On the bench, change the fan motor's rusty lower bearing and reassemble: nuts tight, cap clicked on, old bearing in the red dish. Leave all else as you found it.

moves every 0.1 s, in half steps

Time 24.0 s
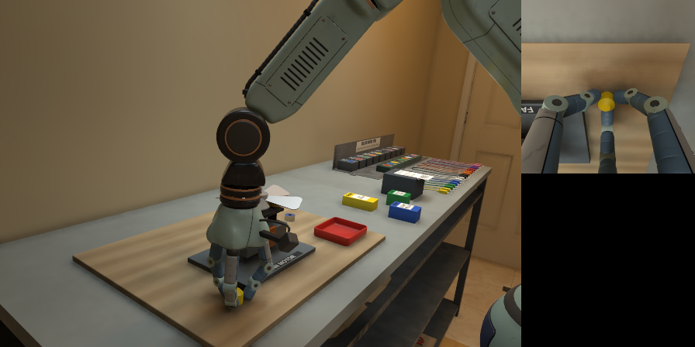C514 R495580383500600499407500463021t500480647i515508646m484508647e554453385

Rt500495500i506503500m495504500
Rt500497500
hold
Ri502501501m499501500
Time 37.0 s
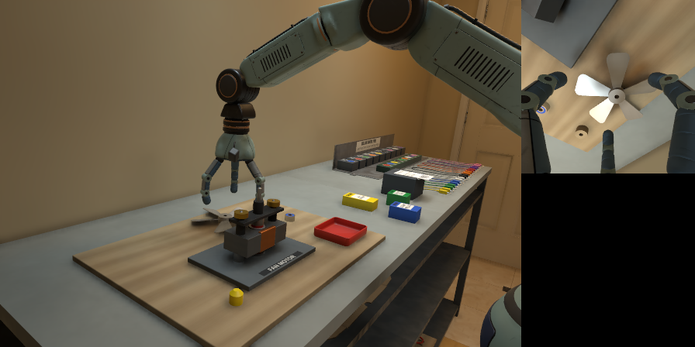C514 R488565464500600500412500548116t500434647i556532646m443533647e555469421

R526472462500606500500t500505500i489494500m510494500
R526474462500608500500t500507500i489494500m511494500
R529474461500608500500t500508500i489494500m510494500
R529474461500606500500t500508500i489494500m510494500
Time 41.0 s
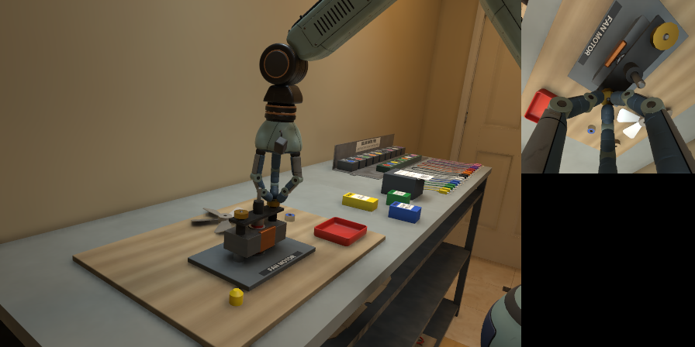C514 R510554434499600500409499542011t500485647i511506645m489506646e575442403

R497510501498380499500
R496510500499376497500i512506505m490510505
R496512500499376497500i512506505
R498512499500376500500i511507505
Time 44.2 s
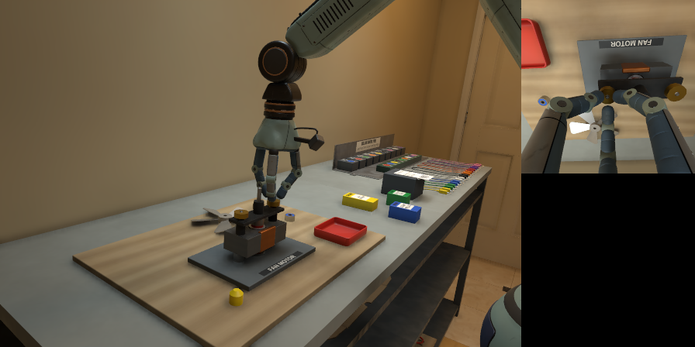C514 R510553434500600500402500479014t500485647i513508647m487507646e575441402

R500502500500622500500
R500500500500622500500
R500500500500622500500
R500502500500620500500
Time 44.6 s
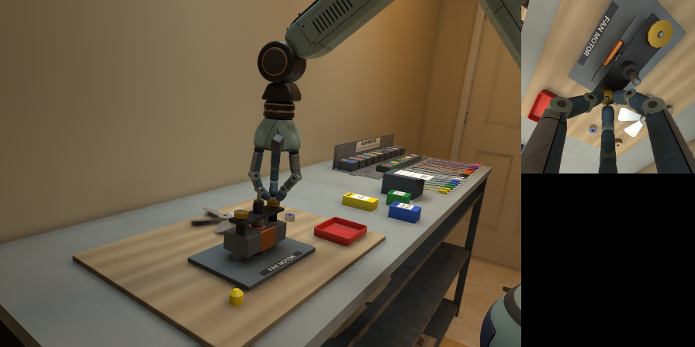C514 R510553434500600500423500563014t500485647i513508647m487507646e575441403

R500500500500622500500
R500500500502622501500
R500500500502620501500
R500500500500620500500
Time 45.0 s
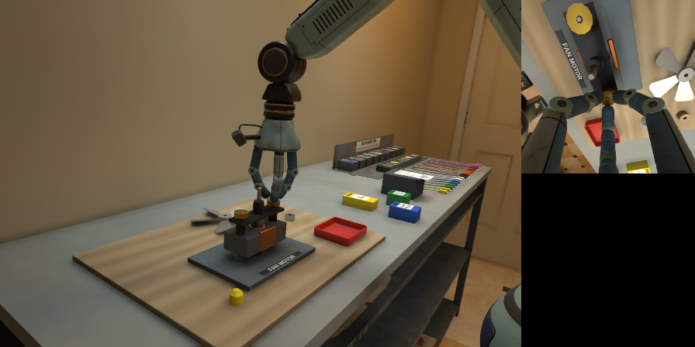C514 R510553434500600500501500600014t500485647i513508647m487507646e575441403

R500500500500618500500
R500502500502622501500
R501502498502620501500
R501500498500618500500
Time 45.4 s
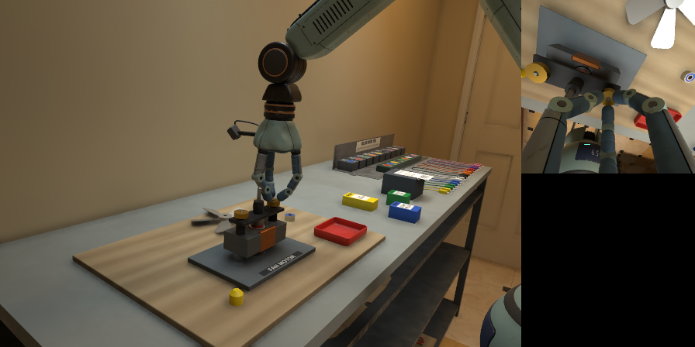C514 R510553434500600500572500570014t500485647i513508647m487507646e575441403

R500500500500620500500
R499500502500622500500
R500500500500614500500
R500506500500570500500
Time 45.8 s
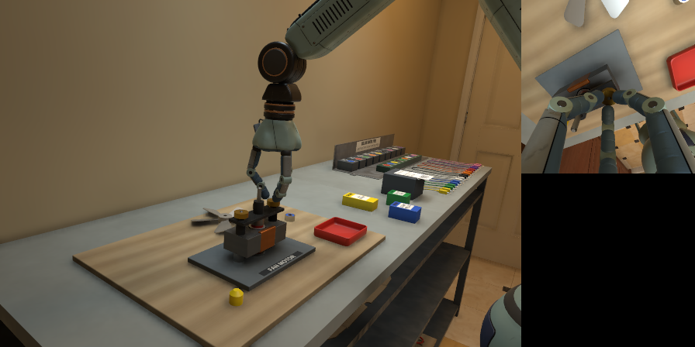C514 R510553434500600500599500483014t500485647i513508647m487507646e575442403

R500512500500518500500
R500510500500454500500
R500510500500404500500
R500510500500382500500i501500501
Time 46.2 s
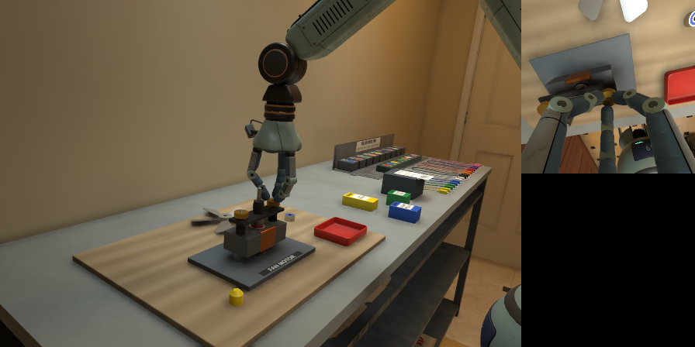C514 R510553434500600500597500524014t500485647i512508646m486506646e574442403

R500510500500380500500m501502501
R500510500498376499500
R497508501498376499500
R497510501500378500500
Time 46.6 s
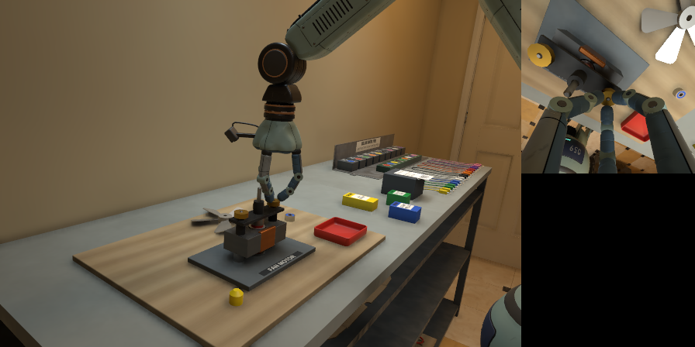C514 R510553434500600500553500585013t500485647i512507646m486506646e574442403

R500510500500376500500m501503501
R500510500498374499500
R497510501498376499500i502500502m501504502
R497510501498376499500
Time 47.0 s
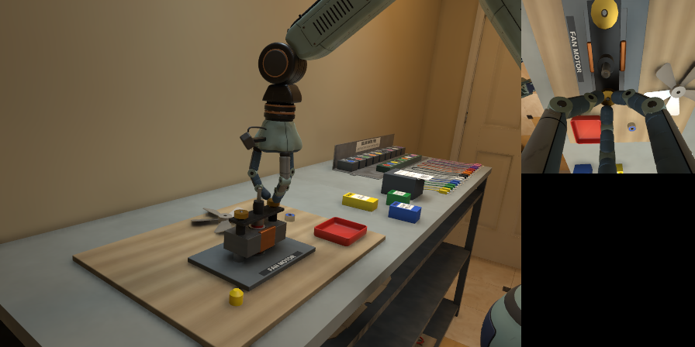C514 R510553434500600500456500590013t500485647i512506646m487506646e574442403

R497510501498376499500i503501502
R497510501498376499500m501505501
R498510499498376499500i503502502m501506501
R498510499498378499500i503503502
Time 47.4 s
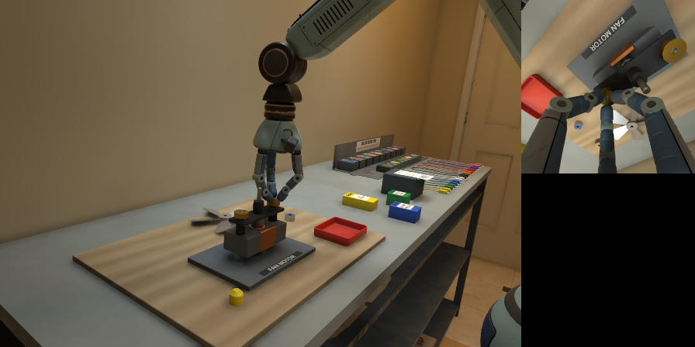C514 R510553434500600500405500531012t500485647i512506646m487505646e575442403

R500510500498378499500m501507502
R498510499500376500500i503503502
R498510499500378500500i503503502m501507502
R498510499499378497500m500508501
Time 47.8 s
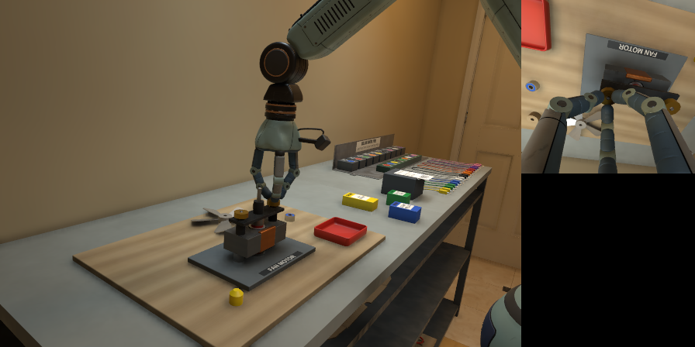C514 R510553434499600500416499445013t500485647i513507647m488506647e575441403

R498510499499380497500i503504502
R498510499498378499500
R498510499500376500500
R500510500500376500500m499497500
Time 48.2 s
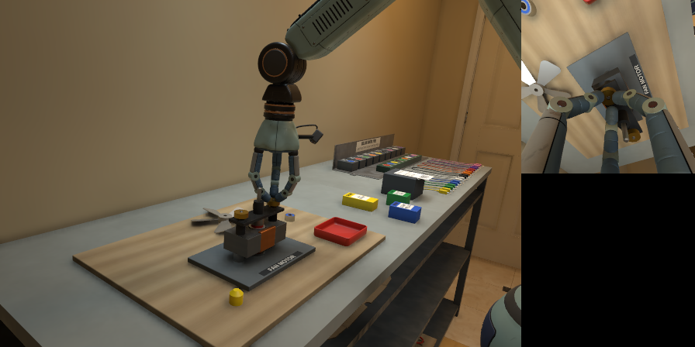C514 R510553434500600500500500400016t500485647i512508646m488513647e574442403

R500510500500374500500m499495499
R500510500500376500500m499495499
R500508500500388500500
R500508500500428500500i506500503
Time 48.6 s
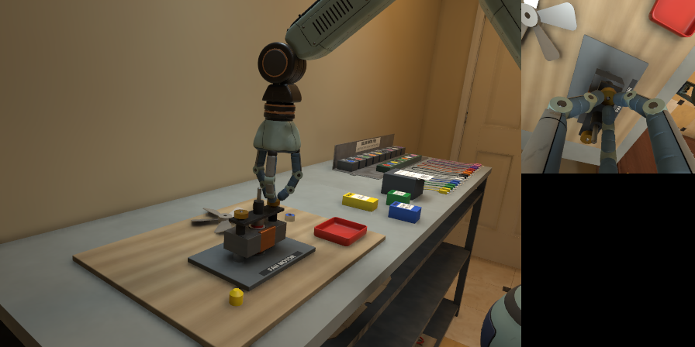C514 R510553434500600500574500433014t500485647i511510646m487508646e574442403

hold
R497508501500492500500i507499503
Ri507498503
Ri508498503
